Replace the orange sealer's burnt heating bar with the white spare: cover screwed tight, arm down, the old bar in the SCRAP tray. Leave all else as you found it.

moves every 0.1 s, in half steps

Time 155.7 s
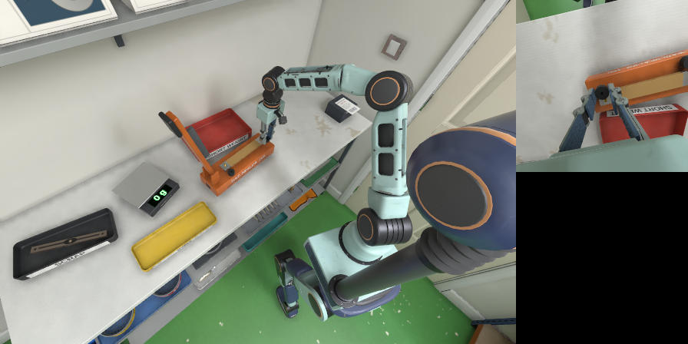C555 R518687425500600500430500429029e583585373

R478502523
R476502523
R478502521
R483502517501500502500
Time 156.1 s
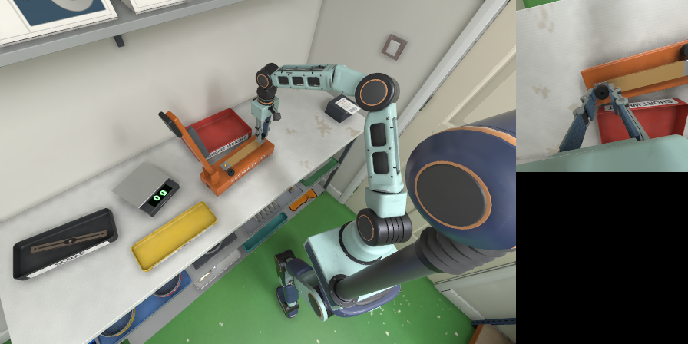C555 R513687429500600500430500429029e580590378

R491500510
hold
R500500500
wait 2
R500502500
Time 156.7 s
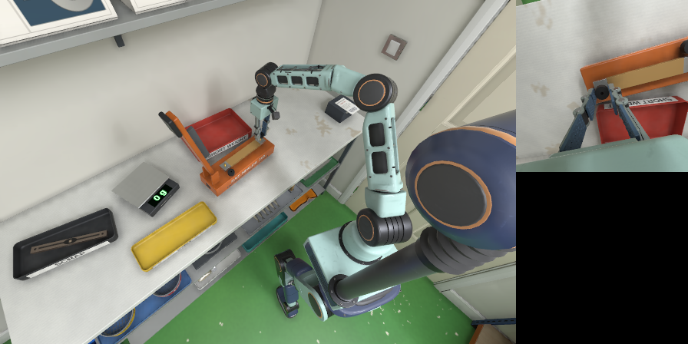C555 R512687430500600500430500429029e579591378

R500504500
R500508500
R500510500
R500510500
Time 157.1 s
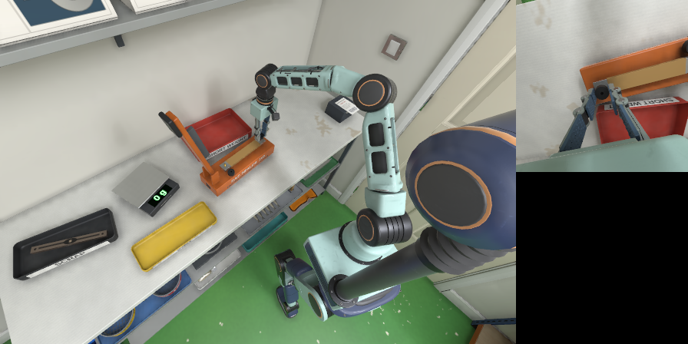C555 R513689430500600500430500429029e579592379

R500510500
R500510500
R500510500
R500506500
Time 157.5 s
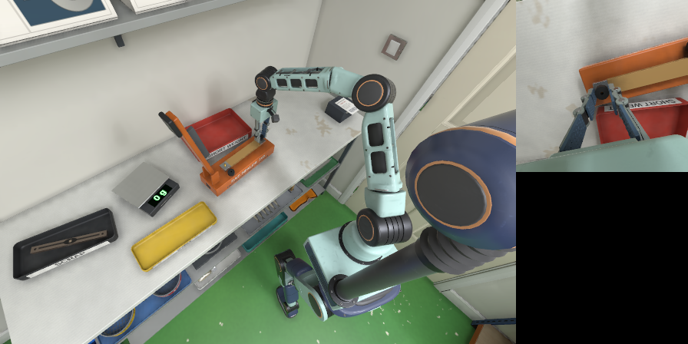C555 R513691430500600500430500429029e579592379

hold
hold
R500500500500512500506
R500500500500528500500
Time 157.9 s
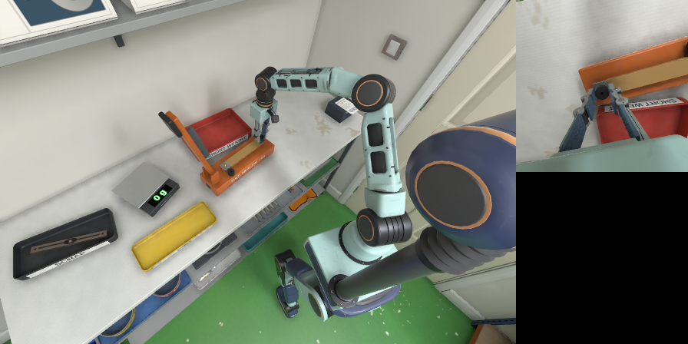C555 R513691430500600500429500429029e579592379

R500500500500554500500
R500500500500580500500
R500500500500594500500
R500500500500596500500
